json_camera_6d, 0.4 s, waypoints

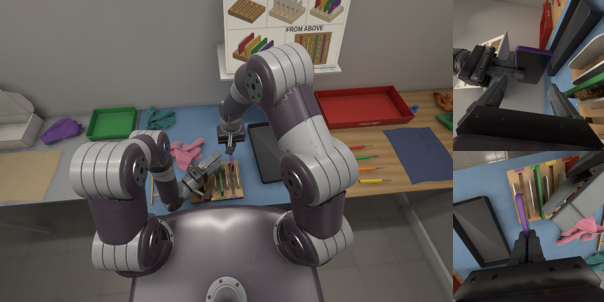R 15 -13 784, 0 49 87, -99 10 -6, 8. L -36 35 782, 70 -62 36, -3 47 88, 83. Base. Head -3 60. Camera 1665, 0 -50 -87
{"right": {"position": [0.015, -0.013, 0.784], "rotation": [0.117, 0.867, -0.484, -0.993, 0.101, -0.060], "gripper": 0.008}, "left": {"position": [-0.036, 0.035, 0.782], "rotation": [0.714, 0.626, -0.313, -0.030, 0.474, 0.880], "gripper": 0.083}, "base": [0.000, 0.000, 0.000], "head": [-0.051, 1.051]}

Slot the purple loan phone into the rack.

{"right": {"position": [0.018, 0.033, 0.808], "rotation": [0.117, 0.868, -0.483, -0.993, 0.101, -0.059], "gripper": 0.000}, "left": {"position": [-0.065, 0.000, 0.776], "rotation": [0.451, 0.891, -0.054, -0.307, 0.212, 0.928], "gripper": 0.083}, "base": [0.000, 0.000, 0.000], "head": [-0.053, 1.048]}
